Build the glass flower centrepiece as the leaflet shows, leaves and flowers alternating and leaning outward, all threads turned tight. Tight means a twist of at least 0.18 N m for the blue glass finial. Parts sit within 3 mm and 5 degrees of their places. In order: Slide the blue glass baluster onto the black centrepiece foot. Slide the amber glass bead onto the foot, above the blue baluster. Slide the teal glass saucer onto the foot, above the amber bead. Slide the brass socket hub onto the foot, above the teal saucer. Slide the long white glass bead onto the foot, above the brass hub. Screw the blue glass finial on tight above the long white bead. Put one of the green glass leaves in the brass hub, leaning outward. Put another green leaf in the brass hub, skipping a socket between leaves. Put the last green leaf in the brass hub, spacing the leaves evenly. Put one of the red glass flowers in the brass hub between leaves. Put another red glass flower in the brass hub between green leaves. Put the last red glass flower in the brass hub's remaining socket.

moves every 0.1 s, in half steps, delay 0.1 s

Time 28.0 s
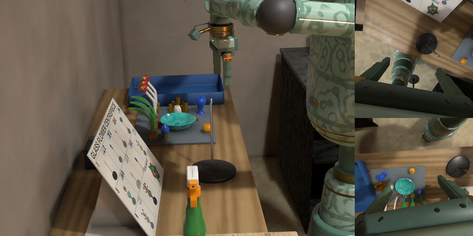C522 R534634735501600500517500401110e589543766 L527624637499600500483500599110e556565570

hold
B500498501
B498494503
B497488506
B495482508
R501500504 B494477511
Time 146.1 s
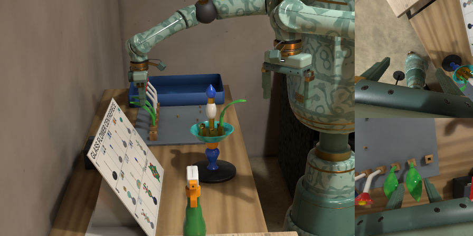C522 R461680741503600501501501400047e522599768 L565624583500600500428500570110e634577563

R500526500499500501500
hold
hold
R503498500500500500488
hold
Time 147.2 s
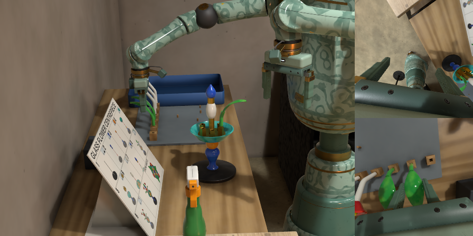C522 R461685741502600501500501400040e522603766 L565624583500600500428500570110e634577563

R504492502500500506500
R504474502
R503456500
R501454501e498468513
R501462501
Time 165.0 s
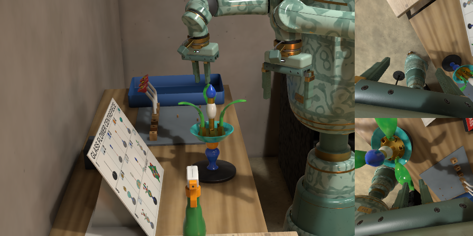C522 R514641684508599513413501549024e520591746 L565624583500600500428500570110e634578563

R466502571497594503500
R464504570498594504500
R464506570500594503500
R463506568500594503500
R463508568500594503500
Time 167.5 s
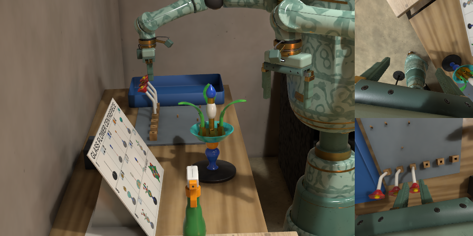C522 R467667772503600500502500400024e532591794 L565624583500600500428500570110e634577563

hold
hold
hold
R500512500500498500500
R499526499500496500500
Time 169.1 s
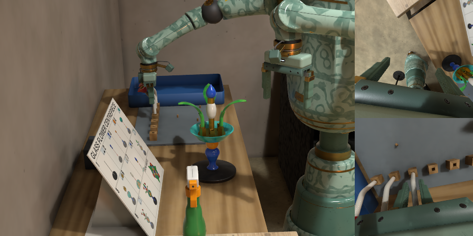C522 R467690772502600500502500400024e529604787 L565624583500600500428500570110e634577563

hold
hold
R500500500500500500495
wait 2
R501498501500500503500
R504492502500500506500
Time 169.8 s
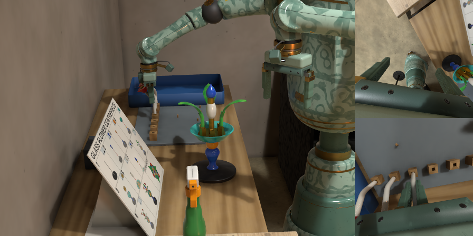C522 R467690772502600500502500400012e529604787 L565624583500600500428500570110e634577563

R504474502
R503456500
R500452500
R500462500
R501478499
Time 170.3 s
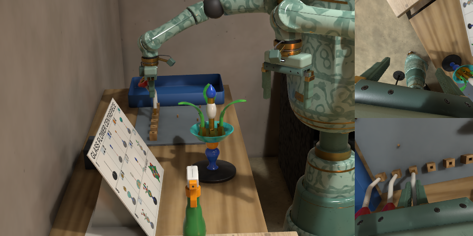C522 R467682772500600500502500400012e531599792 L565624583500600500428500570110e634577563

R500490500
hold
hold
R503480500e497484503
R503460494500498500500
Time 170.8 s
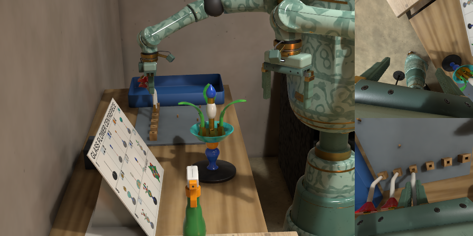C522 R467679772500600500502500400012e531598793 L565624583500600500428500570110e634577563

R505442470500490500500
R509438442500482500500
R512442414500474500500
R515448397500468500500
R516450391500466500500
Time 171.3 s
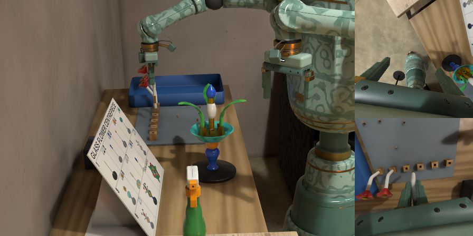C522 R469666761500600500514500401012e531591793 L565624583500600500428500570110e634577563

R517452390500466500500
R520452390500466500500e475472447
R520452393500466500500
R523452393499466499500
R527452395499466499500
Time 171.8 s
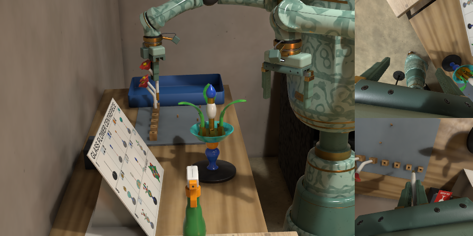C522 R474653732499600500544501410012e525584781 L565624583500600500428500570110e634576563

R531450393500466500500
R534450393500464500500
R537452396500464500500
R541452398500466500500
R544450401500466500500
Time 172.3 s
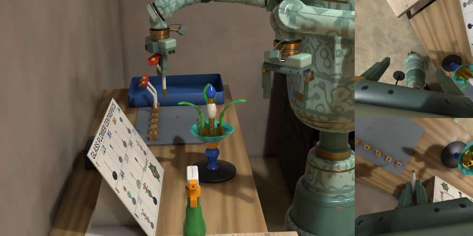C522 R482641704500600500571500429012e522578764 L565624583500600500428500570110e634577563

R548450402499466499500
R552452404497466500500
R555452404499464501500
R558452407500466500500
R559452408500466500500e520472423
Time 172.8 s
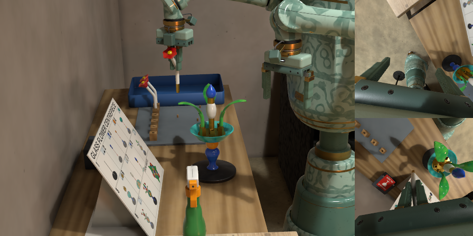C522 R495628678500600500589500455012e522572745 L565624583500600500428500570110e634577563

R563458410500466500500e526472423
R566468410500466500500
R567494411499466499500
R563522418497466500500
R548554438499474501500
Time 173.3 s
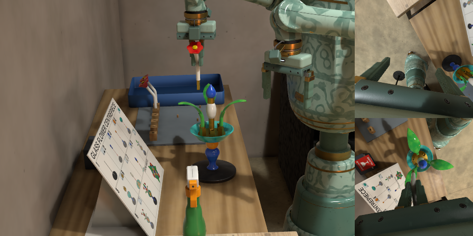C522 R512619653500600500599500486012e529568723 L565624583500600500428500570110e634577563

R534574460499482501500
R520588481499490499500
R510590493499494499500
R506574500
R503552503
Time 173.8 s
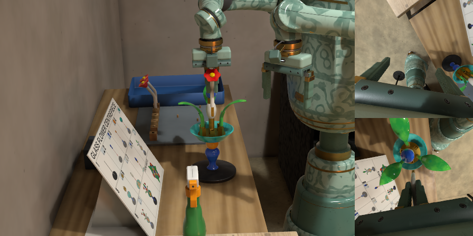C522 R521639643501600500600499502012e531580715 L565624583500600500428500570110e634577563

R500528503
hold
hold
hold
R501500510
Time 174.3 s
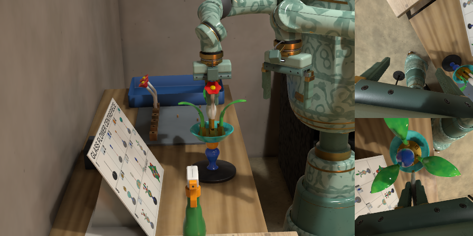C522 R521646643501600500600499502012e530585715 L565624583500600500428500570110e634577563

R501504518
R498506524499502501500
R499506525501504501500
R499508520
R500510511
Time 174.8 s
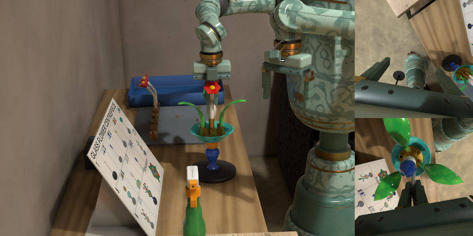C522 R521648648500600500600500500012e528585720 L565624583500600500428500570110e634577563

R500512503
R501514501
R501522501
R501526501
R500528500
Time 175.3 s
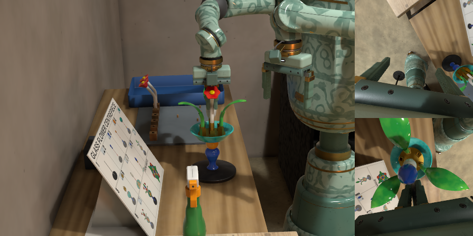C522 R521653649500600500600500500012e527587721 L565624583500600500428500570110e634577563

R500524500
R500514500
R500504500499500501500
hold
hold
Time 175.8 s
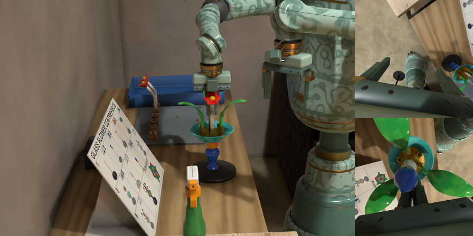C522 R521657649499600500600501500012e527590720 L565624583500600500428500570110e634577563

R499502501500500500511
hold
hold
hold
R503480500
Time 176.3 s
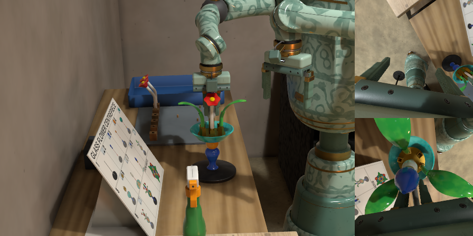C522 R520657649500600500600500500023e527590720 L565624583500600500428500570110e634577563

R501456501
R497420508500502500500
R494394520500506500500
R486388541500512500500
R477402566500520500500
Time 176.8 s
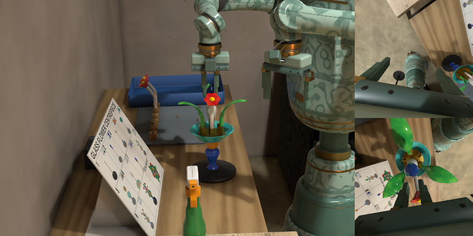C522 R519639652499600500600501497023e527581723 L565624583500600500428500570110e634577563

R466428592501528499500
R460456609501534499500e489456602
R456482619501536499500
R456500622501538499500
R456510622501538499500
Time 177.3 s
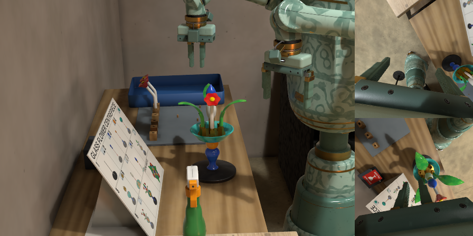C522 R509626678499600500595501470023e523568746 L565624583500600500428500570110e634577563

R454512620501538499500
R454514620501538499500
R456518622501538499500
R457522621501538499500
R457524618501538499500
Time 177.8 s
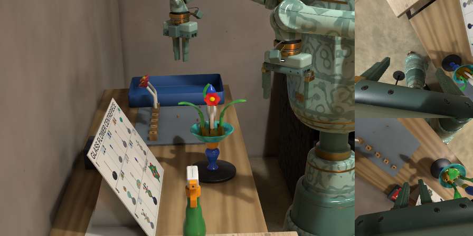C522 R497630709500600500579500439023e525570773 L565624583500600500428500570110e634577563

R457526618503538500500
R456528616503538500500
R457532615501538499500
R457534615500536500500
R459536613500536500500
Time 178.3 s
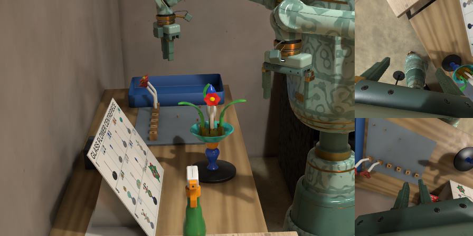C522 R485637740502600500553500415023e532576792 L565624583500600500428500570110e634577563

R457538612503538500500
R459542611503538500500
R459544611500536500500
R459544611500536500500e507514510
R460548606501536501500
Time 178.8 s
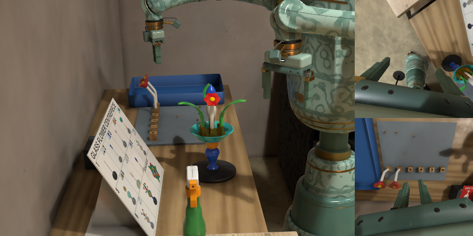C522 R474649770503600500522499402023e537583801 L565624583500600500428500570110e634577563

R465562588501530501500
R474576563501522501500
R484570535501512501500
R493554513
R497530500
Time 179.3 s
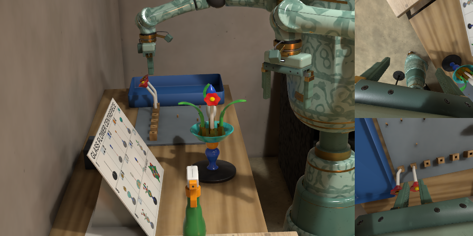C522 R467666788503600500501500400023e535590799 L564624583500600500428500570110e634577563

R500510497
hold
hold
R500510500
R500524497
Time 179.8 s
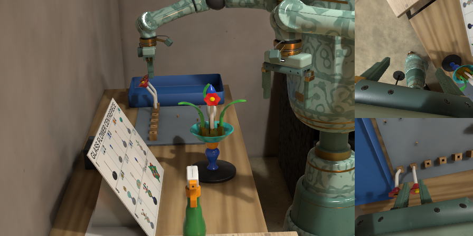C522 R466668788502600500501500400023e534592798 L565624583500600500428500570110e634577563

R500544497
R501560499
R503568500
R503568500
R501554499
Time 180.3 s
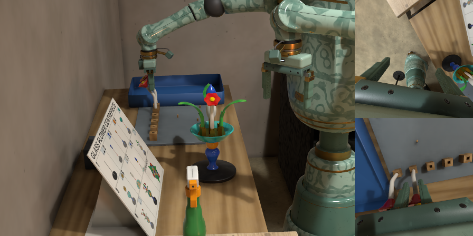C522 R467683788503600500501500400023e532599794 L565624583500600500428500570110e634577563

R500536500
R501518501
hold
hold
hold
R500498500500500500486
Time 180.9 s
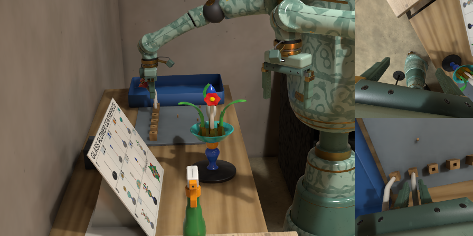C522 R467690788502600500501500400023e531604791 L565624583500600500428500570110e634577563

hold
hold
R500500500500500500495
hold
hold
R503498500500498503500
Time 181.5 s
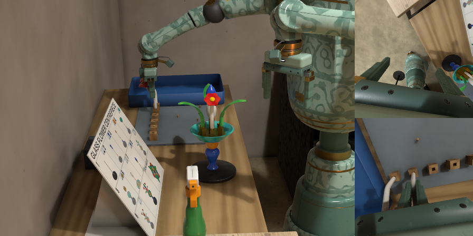C522 R467689788502600500501500400012e531604791 L565624583500600500428500570110e634577563

R503492500500498506500
R503474500
R503456500e508468520
R501452501e504468516
R500460500
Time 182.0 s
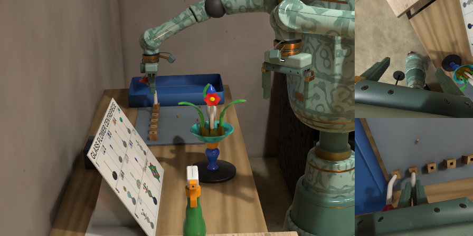C522 R467683788500600500502500400012e533600795 L565624583500600500428500570110e634577563

R501476501
hold
hold
hold
R501480499
R504460496500496500500
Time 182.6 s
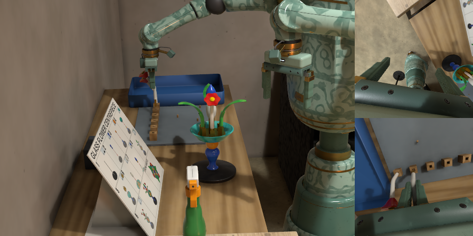C522 R467679788500600500502500400012e534597797 L565624583500600500428500570110e634577563

R520450481500480500500
R538452461500460500500
R558460439500440500500
R574468424500422500500
R582474414499414499500
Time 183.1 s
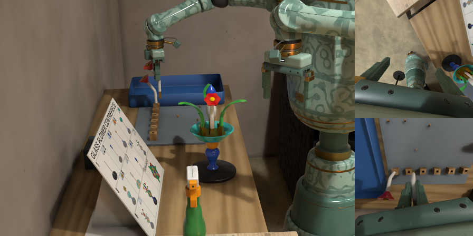C522 R475669780499600500529501404012e539591805 L565624583500600500428500570110e634577563

R582474412500412497500
R580476410500410497500e506488506
R576474409499410499500
R573474406499410499500
R571474403501410499500
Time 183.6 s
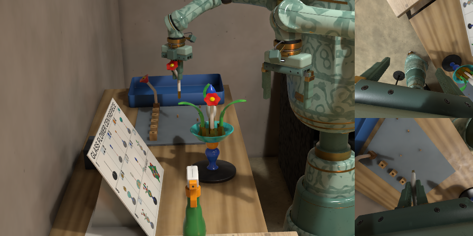C522 R495662757499600500589501454012e543588809 L565624583500600500428500570110e634577563

R568476403501410499500
R564474398500410500500
R561474398499410499500
R558474395499410499500e452484432
R554474394499410499500
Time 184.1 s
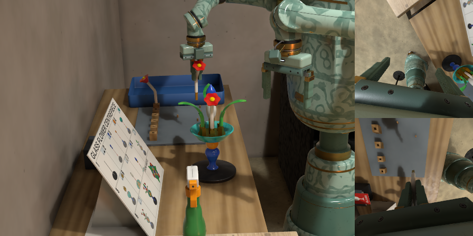C522 R513655732499600500594501534012e535587799 L565624583500600500428500570110e634577563

R550474392500410500500
R545474391500412500500
R543474391500414500500
R538474389499414499500
R536474389499412499500
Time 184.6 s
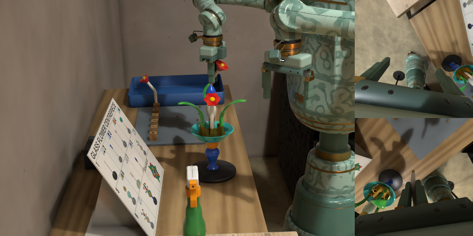C522 R526648703500600500539500592012e523583775 L565624583500600500428500570110e634577563

R533474389500414500500
R531476390499416501500
R524484403497426500500
R513496421497442500500
R500514450499466499500
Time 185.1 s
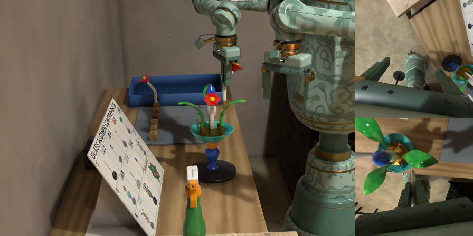C522 R534643677500600500468500595012e520584745 L565624583500600500428500570110e634577563

R491526476500486500500
R489520491
hold
hold
hold
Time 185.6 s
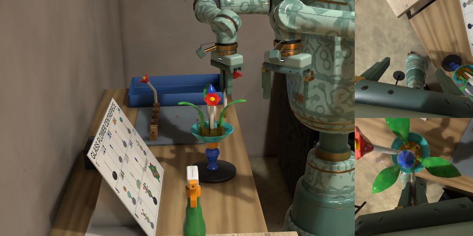C522 R534646667500600500448500586012e521589738 L565624583500600500428500570110e634577563

R493500498
R486504494
R483506491499498499500
R480506491
R486508494
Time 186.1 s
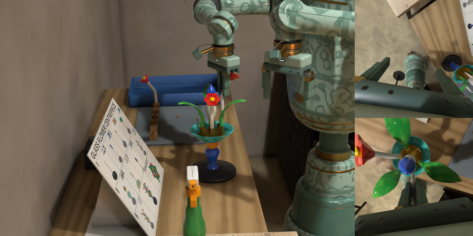C522 R531647665501600500448501585012e521590738 L565624583500600500428500570110e634577563

R493510496
R499512499
R500514500
R501522501
R501526501
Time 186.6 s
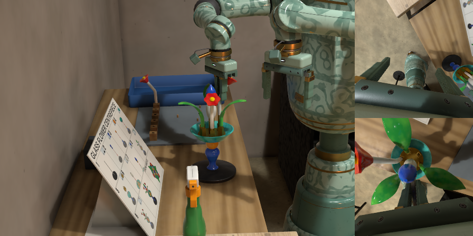C522 R529651665501600500448501585012e522593737 L565624583500600500428500570110e634577563

R500528500
R500524500
R500514500
hold
hold
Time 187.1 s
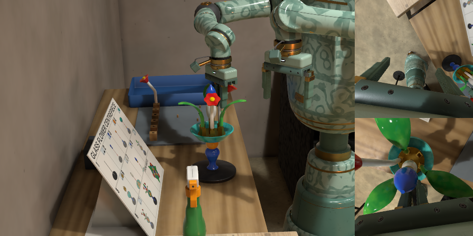C522 R529656665501600500448501585012e522597737 L565624583500600500428500570110e634577563

R500500500500500500511
hold
hold
R501500501
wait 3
R500480500
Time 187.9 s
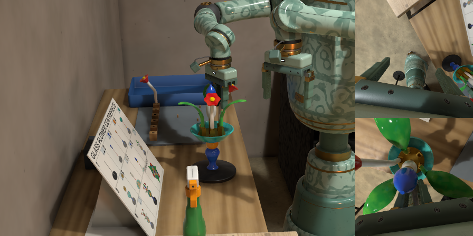C522 R529657665501600500448501585023e522597737 L565624583500600500428500570110e634577563

R500456503
R494424511500508500500
R484404524500518500500
R463416549500540500500
R447446572500560500500
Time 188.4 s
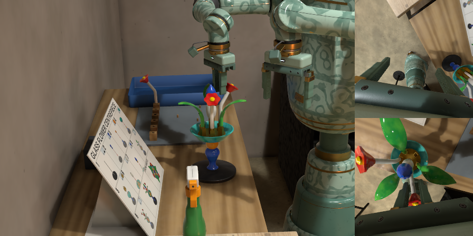C522 R527642667501600499453501588023e521587739 L565624583500600500428500570110e634577563

R434482590500574500500
R429508597500580500500
R428522599500582500500
R431524599501582501500
R434524601503582500500
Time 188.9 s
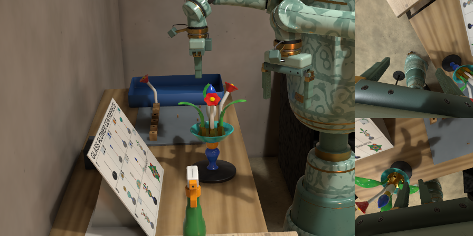C522 R510638689500600498517502598023e521581762 L565624583500600500428500570110e634577563

R435524603503582500500
R438524603501582501500
R442524605500584500500
R446524609500584500500
R450524610501584501500
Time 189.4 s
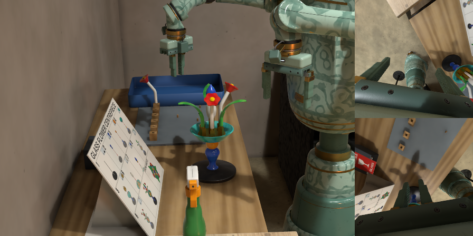C522 R493645716500600500581501558023e525582781 L565624583500600500428500570110e634577563

R453526611503582500500e526504550
R456526611501582499500e523500542
R459524613500584500500
R463524615501584501500
R467524617503582500500
